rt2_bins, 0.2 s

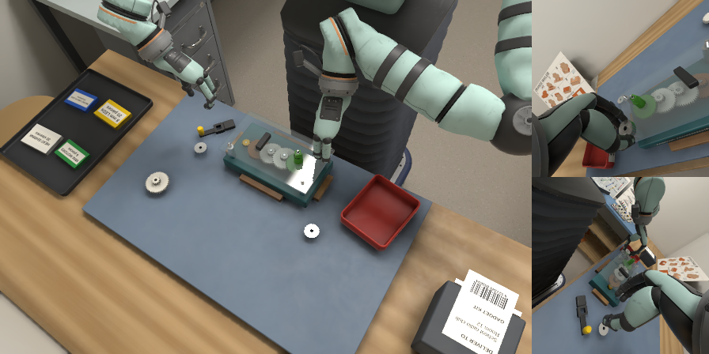R 392 -169 959, 0 0 -100, 0 100 0, 35, tips 13 16 105, 18 63 106, 3 63 106. L 355 90 920, 0 0 -100, -94 -34 0, 21, tips 12 -22 104, 18 -56 106, 3 -54 105. Base. Camera 734 284 1558, -37 -34 -86, -55 83 -10

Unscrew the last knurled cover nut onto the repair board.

0 128 128 128 128 128 128 146 128 128 128 128 128 128 128 128 128 128 128 128 128 128 125 237 127 134 130 129 124 129 128 127 128 128 128 128
